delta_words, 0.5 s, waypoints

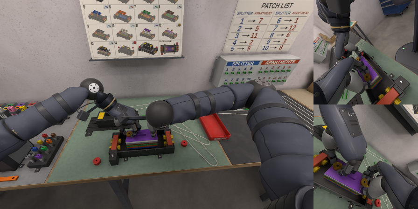R -14 422 346, 0 100 0, -6 0 100, 20, tips 16 28 124, 24 63 125, 6 63 125, -10 40 66, -22 39 60. L -116 421 338, 0 100 0, -99 0 12, 19, tips 15 -30 124, 24 -64 125, 7 -64 125, -10 -40 66, -21 -39 59. Base. Head -20 39. Camera 519, 0 63 78, 100 0 0

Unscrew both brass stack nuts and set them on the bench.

R right 1 up 1 ccw 52 close 19t501522493i498486495m500489495r500500495l501501496 L down 1 near 2 ccw 52 close 18t503479493i498512496m499511495r500500495l501499496 B500500500
